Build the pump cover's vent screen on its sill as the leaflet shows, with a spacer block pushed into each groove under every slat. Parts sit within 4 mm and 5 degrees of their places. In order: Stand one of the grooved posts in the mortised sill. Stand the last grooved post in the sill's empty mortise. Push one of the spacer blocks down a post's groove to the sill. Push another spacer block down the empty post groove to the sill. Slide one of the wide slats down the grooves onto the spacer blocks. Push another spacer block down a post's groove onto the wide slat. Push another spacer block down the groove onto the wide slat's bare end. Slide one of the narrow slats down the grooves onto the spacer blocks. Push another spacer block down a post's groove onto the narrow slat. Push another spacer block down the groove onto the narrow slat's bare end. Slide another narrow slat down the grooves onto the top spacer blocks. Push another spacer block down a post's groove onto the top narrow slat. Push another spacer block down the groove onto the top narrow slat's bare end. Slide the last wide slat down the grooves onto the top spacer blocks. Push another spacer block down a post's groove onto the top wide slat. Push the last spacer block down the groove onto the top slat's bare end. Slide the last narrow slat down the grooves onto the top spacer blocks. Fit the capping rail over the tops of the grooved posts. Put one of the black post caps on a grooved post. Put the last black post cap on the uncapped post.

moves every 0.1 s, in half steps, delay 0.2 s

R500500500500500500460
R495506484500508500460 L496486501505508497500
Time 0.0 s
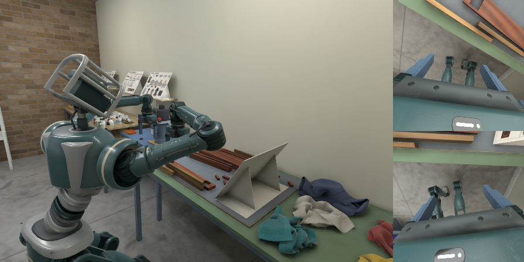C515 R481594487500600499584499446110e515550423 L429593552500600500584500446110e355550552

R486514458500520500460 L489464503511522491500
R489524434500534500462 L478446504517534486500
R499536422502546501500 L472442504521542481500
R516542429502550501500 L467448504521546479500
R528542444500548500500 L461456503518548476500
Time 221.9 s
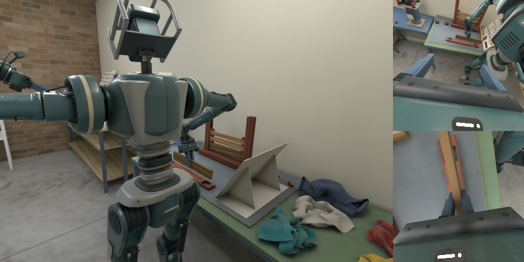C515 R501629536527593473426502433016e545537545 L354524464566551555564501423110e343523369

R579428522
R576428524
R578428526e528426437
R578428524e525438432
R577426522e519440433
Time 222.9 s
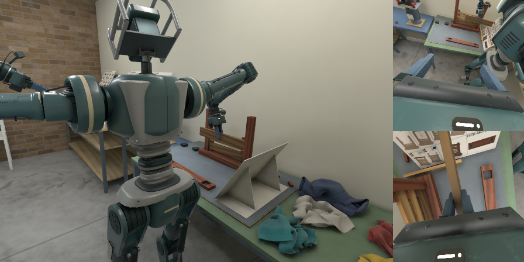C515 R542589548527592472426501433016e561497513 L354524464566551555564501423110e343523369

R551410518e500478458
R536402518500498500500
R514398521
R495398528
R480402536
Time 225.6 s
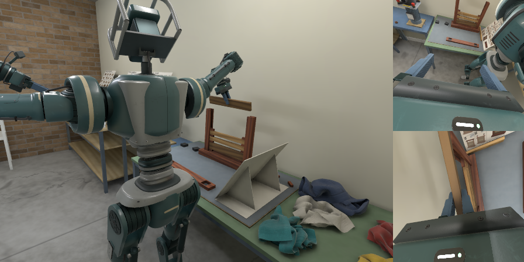C515 R557545597547588493431533436016e544484528 L354524464566551555564501423110e343523369

R502534507
R500524500
R502514494
R505506491499500497500
R506504495497500497500
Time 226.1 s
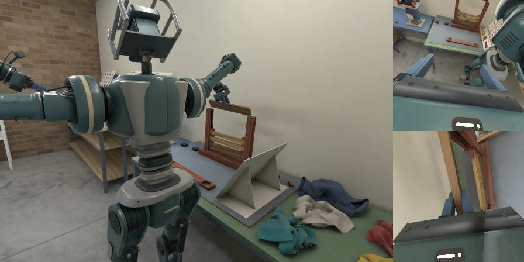C515 R558553602555584502434545440016e544486531 L354524464566551555564501423110e343523369

R501506498495500496500
R494506498494500500500
R490502497489500507500
R494500498485500516500
R499502502478500523500
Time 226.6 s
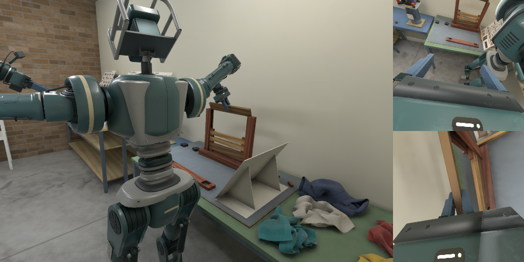C515 R558555601556583499435544438016e543486532 L354524464566551555564501423110e343523369

R503506505475500528500
R504508508475500528500
R506514508478500524500
R506520506479500521500
R505516504488500513500
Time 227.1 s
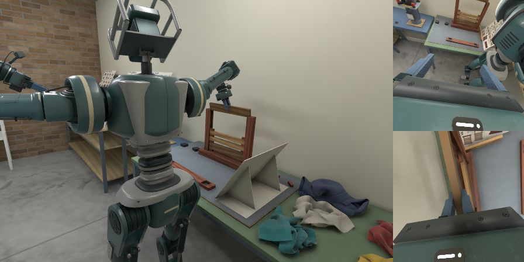C515 R558557602537591481428515432016e544495538 L354524464566551555564501423110e343523369

hold
hold
hold
R500498500
hold
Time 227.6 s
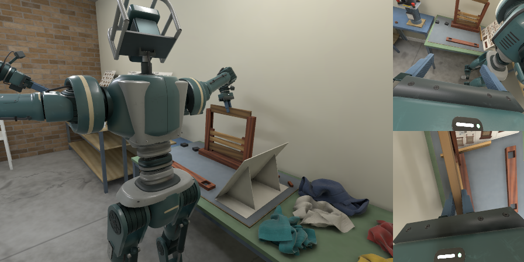C515 R559560603528592472427501431016e542502543 L354524464566551555564501423110e343523369

R500512500
R500538500
R500562500
R500576500
R500580500
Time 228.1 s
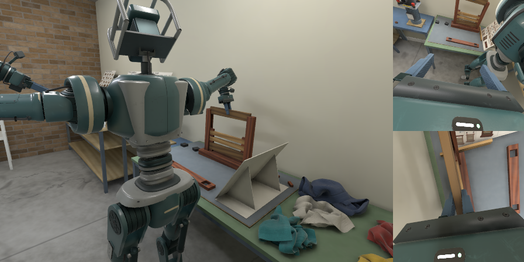C515 R559566603528592473427501431016e542503543 L354524464566551555564501423110e343523369

R500578500
R500568500
R500554500500500500500
R500538500
R500528500
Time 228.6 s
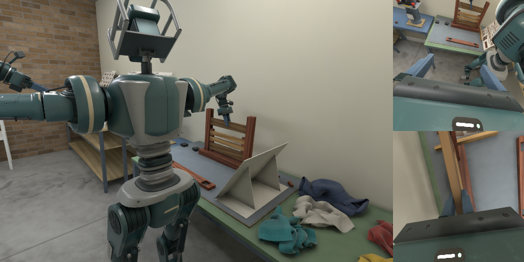C515 R559586603528592472428501431016e543513546 L354524464566551555564501423110e343523369

R500518500
hold
hold
hold
hold
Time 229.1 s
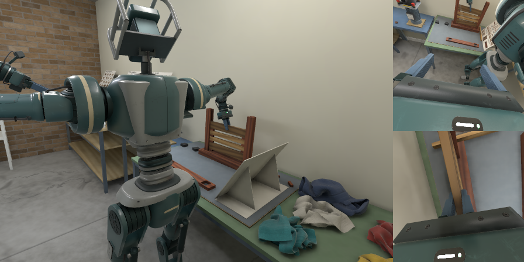C515 R559591603528592472428501431016e542516547 L354524464566551555564501423110e343523369

R500502500500500500518
hold
hold
hold
hold
hold
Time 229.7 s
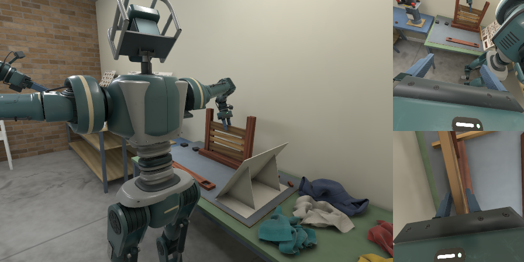C515 R559592603528592472428501431034e542516547 L354524464566551555564501423110e343523369

R497488501
R494464506
R483444507501500503500
R468432503505502506500
R446436498512502510500e517452472
R430452491516502515500e520444462
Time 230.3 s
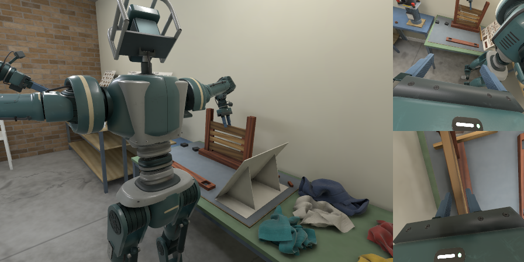C515 R557585604527592473428501431034e542513547 L354524464566551555564501423110e343523369

R416464486521504521500e519442458
R405468487525506527500
R397468493529504528500
R398476506529504528500
R407486515526504525500
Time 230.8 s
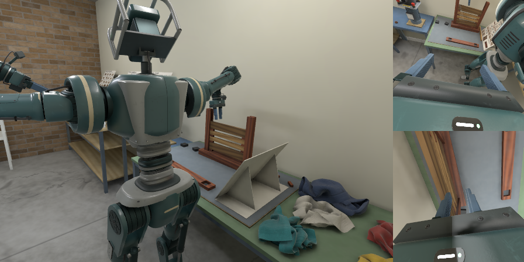C515 R541573602514598486426501433034e547499537 L354524464566551555564501423110e343523369

R431498520521504521500
R456504520514502515500
R479504512
hold
R499500502
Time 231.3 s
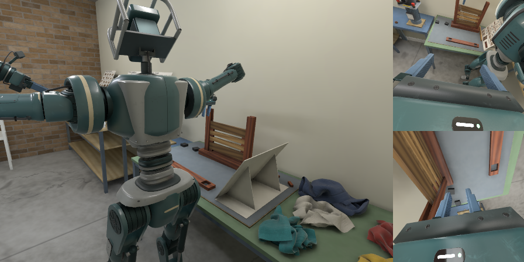C515 R518570605492599510423500436034e550497532 L354524464566551555564501423110e343523369

hold
R500500500 B499500498
B494503488
B485507472
B476511455
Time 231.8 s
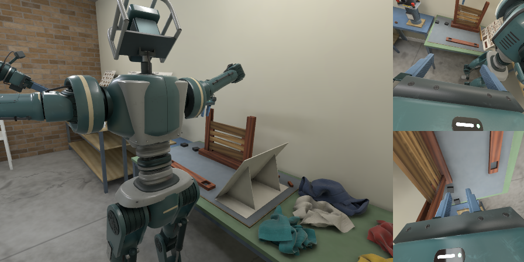C515 R518570605491599511423500436034e550497532 L354524465566551554563501423110e343523370

R504496495502500501500 B469514443
B464516436
B464516435
R497500501 B466516437
B471513446
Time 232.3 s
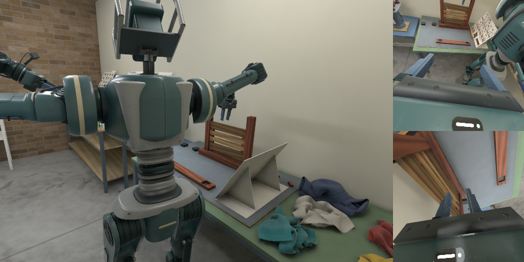C515 R553570575493599513412500452034e569497501 L366524468575551541547501412110e337523376

B478510459
B487506476
B495501489
B495496487
B487492472
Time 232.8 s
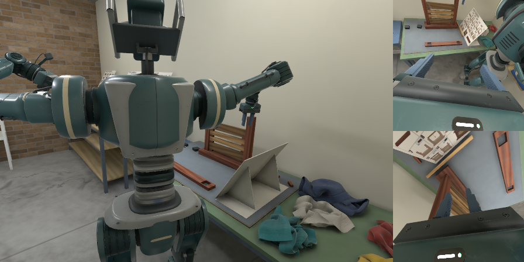C515 R576570545495599514406500466034e582497466 L375524469581551529533501406110e332523385

B478489454
B472487442
B468486435
B468485434
B470486438
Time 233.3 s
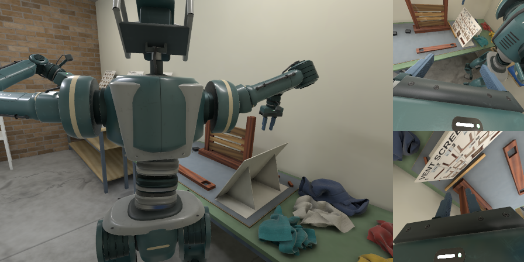C515 R604570520498599514402500481034e595497445 L393524475584551516518501402110e337523395

B475488447
B482491461
B490495478
hold
hold
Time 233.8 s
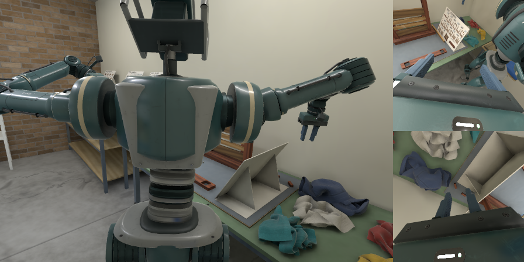C515 R633570480500599515400500500034e611497405 L418524477586552499499501400110e348523411

hold
hold
hold
hold
hold
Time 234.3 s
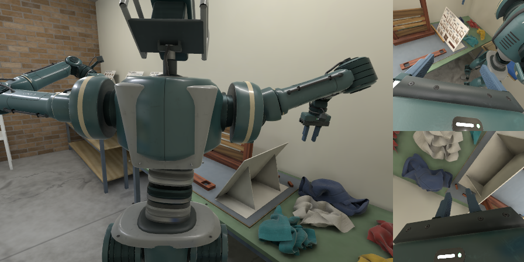C515 R633570480500599514400500501034e612497403 L418524477586551499499501400110e348523412

hold
R500508500e500508500 L500508500e500508500
R500524500e500524500 L500524500e500524500
R500540500e500538500 L500540500e500538500
R500550500e502546501 L500550500e501544498
R500550500e502544501 L500548500e499542497
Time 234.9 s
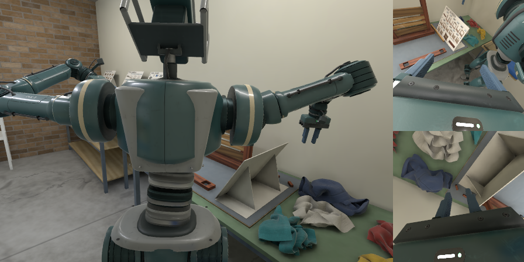C515 R633573480500599514400500501034e612499403 L418528477586551499499501400110e348525412

R500544500e500540500 L500542500e501538498
R500540500e500540500 L500540500e500540500
R500538500e500540500 L500538500e500540500
R500532500e498536499 L500534500e501538503
R500518500e498526499 L500518500e501530504
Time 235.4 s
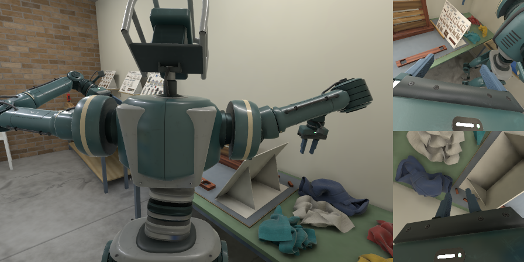C515 R633586480500599514400500501034e612511403 L418540477586551499499501400110e348537412

hold
hold
hold
hold
R499506502502500501500
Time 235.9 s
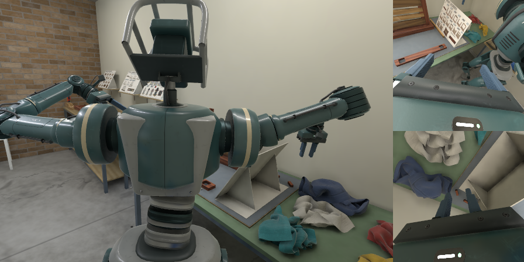C515 R633589480500599514400500501034e612517403 L418543477586551499499501400110e349543412

R503526518508500500500
R508550536519500500500
R516566557530502499500
R519570573536502499500
R521570580539502497500
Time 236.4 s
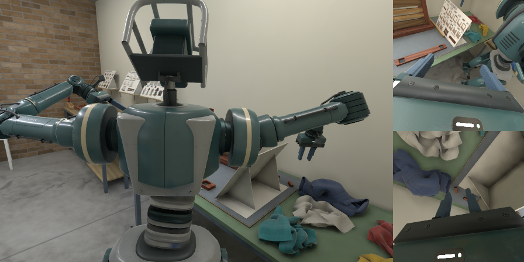C515 R635597485500597524400500501034e613520403 L418544477586551499499501400110e349543412

R521572582539502497500
R520574577530502499500
R518578570517502499500
R516584562
R513588552503502499500
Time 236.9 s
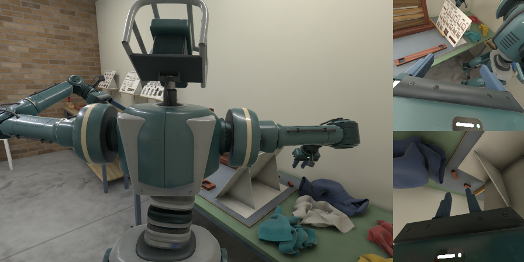C515 R640614504502586550400501502034e617542409 L418543477586551499499501400110e349543412

R508588542
R504580533
R501564525
R501546517
R501524509
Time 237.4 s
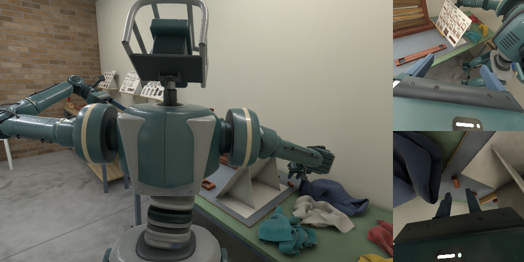C515 R643639518502585553400501503034e611570423 L418544477586551499499501400110e349543412

hold
hold
hold
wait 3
R505514506
R510528509
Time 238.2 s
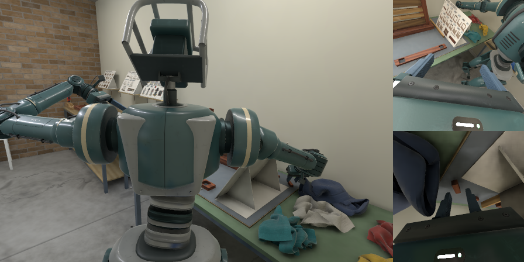C515 R643643519502585553400501503034e608575427 L418544477586551499499501400110e348543412

R505534512
R501528511501500498500
R500516506
hold
hold
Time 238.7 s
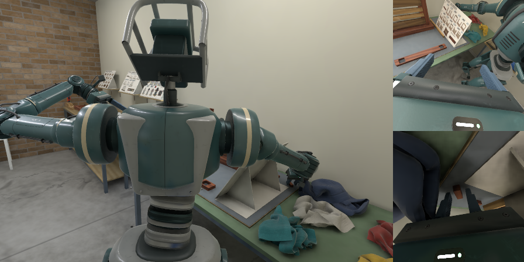C515 R644649521502585553400501503034e604579433 L418544478586551499499501400110e348543412

R500500500500500500466
R500500500
hold
hold
hold
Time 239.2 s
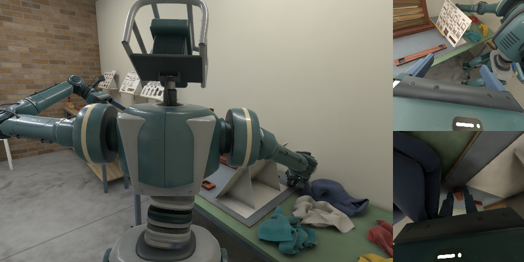C515 R644650522503585553400502503021e603579433 L418544477586551499499501400110e348543412

hold
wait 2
R501476498
R503448497500502500500
R507426483500512500500
R509416471499520502500
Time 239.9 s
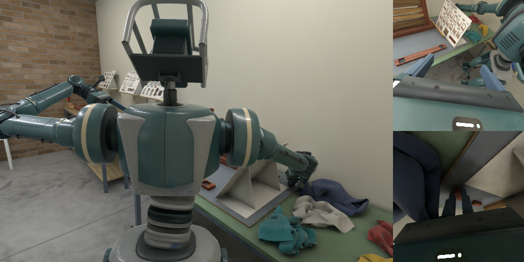C515 R644648522503585553400502503015e604578432 L418544478586551499499501400110e348543412

R511408464499530502500
R511406459499540502500
R508406454500546500500
R507408450500548500500
R505410445499550502500
